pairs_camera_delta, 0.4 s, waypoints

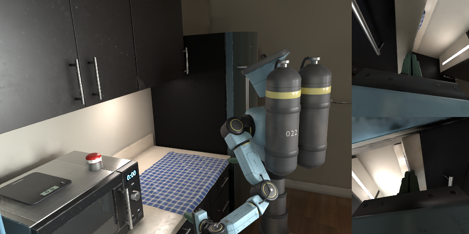R 350 284 1808, -86 7 51, 19 96 19, 2. L 53 451 1265, -55 -7 83, -14 -97 -17, 2. Camera 1678, -7 -96 -26

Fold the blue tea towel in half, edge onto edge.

R: position x=+1 y=-22 z=-9 rotation rx=+1.2 ry=-0.1 rz=+2.1 grip=-2 | L: position x=-1 y=-19 z=-8 rotation rx=+1.3 ry=+1.9 rz=+0.6 grip=-2
